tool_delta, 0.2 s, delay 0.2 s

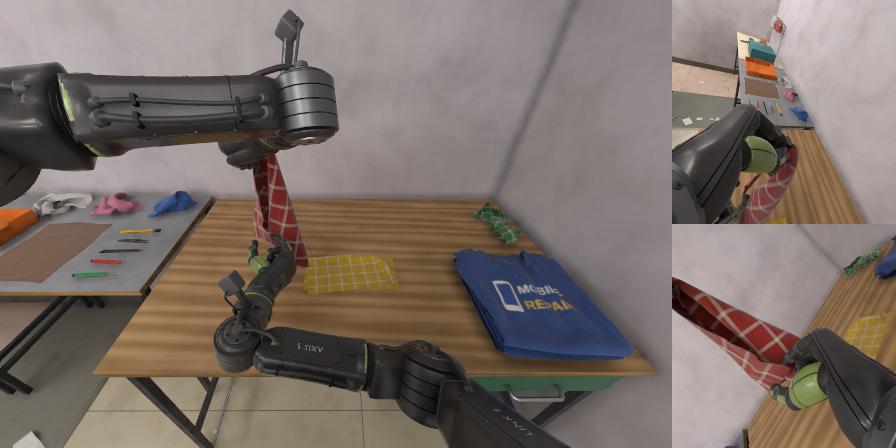R -155 362 430, -50 -1 87, 87 0 50, 14, tips 15 27 124, 15 67 126, 6 43 74, -10 40 66, -21 39 60. L -143 154 467, -3 53 85, 100 0 4, 0, tips 13 -47 123, 22 -49 125, 4 -47 125, -13 -47 122, -27 -49 109. Base. Head 0 36. Camera 1405, 0 59 81, 100 0 0

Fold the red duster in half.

R500500500500500500501t500500500i500500500m500500500r500500499l500500500 L500500500500500500500t508466478i496524487m501511493r500500500l500500500 B500500500 E500501
